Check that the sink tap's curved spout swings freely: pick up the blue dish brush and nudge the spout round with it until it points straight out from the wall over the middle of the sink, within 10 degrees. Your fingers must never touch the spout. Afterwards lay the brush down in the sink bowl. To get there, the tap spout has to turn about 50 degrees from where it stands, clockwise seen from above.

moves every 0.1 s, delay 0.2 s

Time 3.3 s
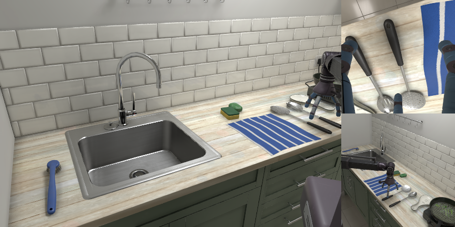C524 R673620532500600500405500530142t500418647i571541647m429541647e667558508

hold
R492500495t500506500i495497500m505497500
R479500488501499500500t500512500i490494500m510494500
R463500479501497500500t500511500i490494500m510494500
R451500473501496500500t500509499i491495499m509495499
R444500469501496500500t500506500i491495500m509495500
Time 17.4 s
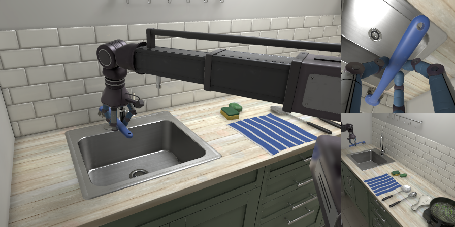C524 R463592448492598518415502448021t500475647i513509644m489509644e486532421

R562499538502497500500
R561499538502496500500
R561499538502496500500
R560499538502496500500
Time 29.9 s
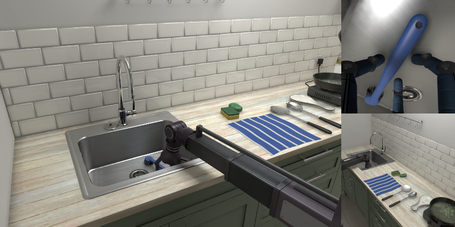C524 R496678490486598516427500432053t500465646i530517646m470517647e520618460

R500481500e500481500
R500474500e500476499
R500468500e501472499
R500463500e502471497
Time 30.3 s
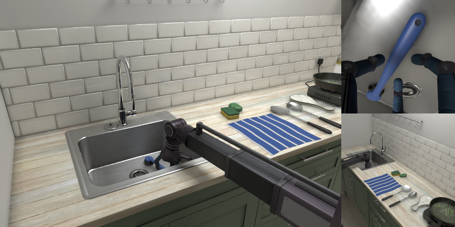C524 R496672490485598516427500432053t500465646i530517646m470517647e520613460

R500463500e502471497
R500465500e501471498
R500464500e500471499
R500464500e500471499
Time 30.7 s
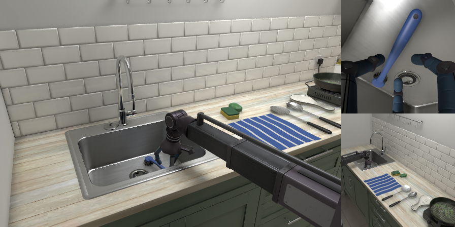C524 R495663490485597517427500432053t500465646i530517646m470517647e520603460

R501465499e500471499
R501465499e500471500
R500464500e500471499
R500465500e500471500
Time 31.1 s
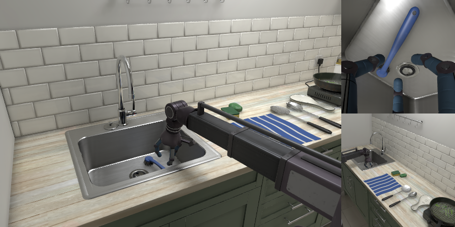C524 R496653490485597516427500432053t500465646i530517646m470517647e520593460

R500464500e500471500
R500464500e500471500
R500465500e500471500
R500464500e500471500
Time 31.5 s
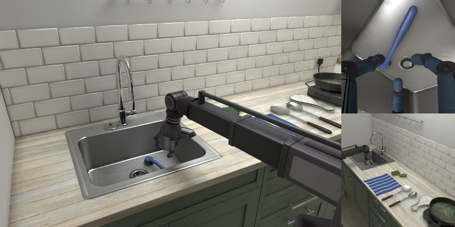C524 R496643490485597517427500432053t500465646i530517646m470517647e520583460

R500465500e500471500
R500466500e500471500
R500470500e498471502
R500475500e498475502
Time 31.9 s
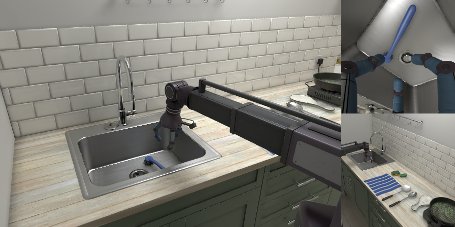C524 R495631490485597516427500432053t500465646i530517646m470517647e520573460

R500483500e499483501
hold
hold
hold
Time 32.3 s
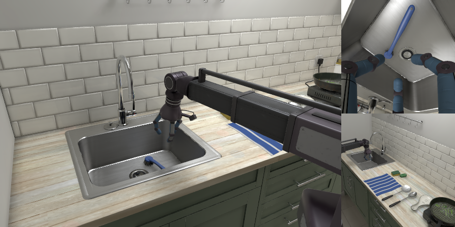C524 R495626490486598516427500432053t500465646i530517646m470517647e520566460

hold
hold
hold
hold
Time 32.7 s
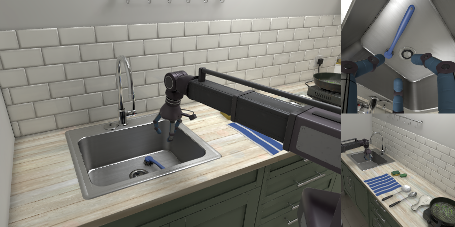C524 R495626490486598516427500432053t500465646i530517646m470517647e520566460

hold
hold
hold
hold
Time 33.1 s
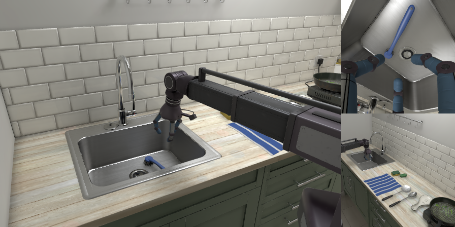C524 R495626490486598516427500432053t500465646i530517646m470517647e520566460

done
